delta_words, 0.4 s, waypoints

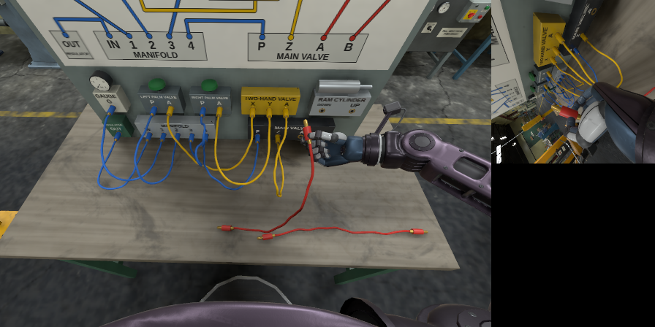R 123 347 301, -95 -30 7, -26 89 37, 3, tips 13 27 90, 15 48 91, 5 38 52, -9 35 47, -18 35 42. Base. Head 2 56. Camera 1444, 0 83 56, 100 0 0

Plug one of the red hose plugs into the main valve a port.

R right 46 down 91 away 30 tipnear 13 cw 10 tipright 4 close 3t505525484i506477482m500500500r501499501l501499501 B500500500
